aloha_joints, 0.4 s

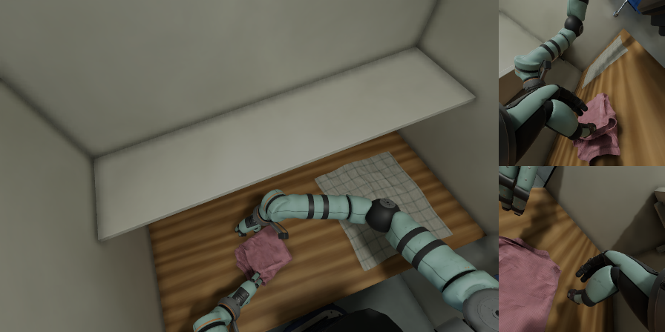R joints 69 20 -55 77 87 -70 4, 524 76 117, 8 -1 -100, 27 96 1, 25, tips 13 21 104, 18 58 105, 3 58 105. L joints 34 76 -53 131 72 -24 -1, 370 141 109, 22 -29 -93, -35 87 -35, 25, tips 13 -21 104, 17 -58 105, 4 -58 105. Torso joints 280. Base. Camera 233 118 1003, 50 -15 -85, -45 -88 -11
[0.589, 1.320, -0.931, 2.289, 1.250, -0.421, -0.021, 0.31, 0.013, -0.021, 0.104, 0.017, -0.058, 0.105, 0.004, -0.058, 0.105, 1.199, 0.355, -0.960, 1.338, 1.512, -1.227, 0.075, 0.31, 0.013, 0.021, 0.104, 0.018, 0.058, 0.105, 0.003, 0.058, 0.105, 0.280, 0.000, 0.000, 0.000]

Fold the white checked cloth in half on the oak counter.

[0.381, 1.137, -0.719, 2.434, 0.873, -0.821, 0.604, 0.30, 0.013, -0.021, 0.104, 0.017, -0.058, 0.105, 0.004, -0.058, 0.105, 1.130, 0.428, -0.936, 1.349, 1.527, -1.190, -0.058, 0.31, 0.013, 0.020, 0.104, 0.018, 0.059, 0.105, 0.003, 0.058, 0.105, 0.280, 0.000, 0.000, 0.000]
